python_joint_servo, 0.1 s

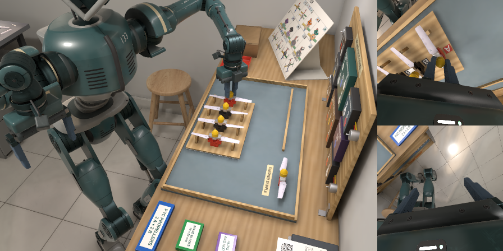R joints 130 78 -96 131 -61 109 -125, 281 -302 1059, 0 0 -100, 4 -100 0, 110. L joints 65 99 -78 130 85 -78 -168, 282 400 849, 0 0 -100, 34 94 0, 20. Torso joints 332. Base. Camera 910 -468 1589, -54 54 -65, 73 69 -3
right.servo_j([2.276, 1.365, -1.676, 2.285, -1.062, 1.906, -2.182])
right.gripper.move(0.110)
left.servo_j([1.128, 1.732, -1.360, 2.276, 1.476, -1.354, -2.928])
left.gripper.move(0.020)
torso.move(0.332)
base.move(0.000, 0.000, 0.000)

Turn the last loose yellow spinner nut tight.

right.servo_j([2.276, 1.365, -1.676, 2.286, -1.061, 1.906, -2.182])
left.servo_j([1.127, 1.731, -1.358, 2.276, 1.478, -1.359, -2.942])
left.gripper.move(0.000)
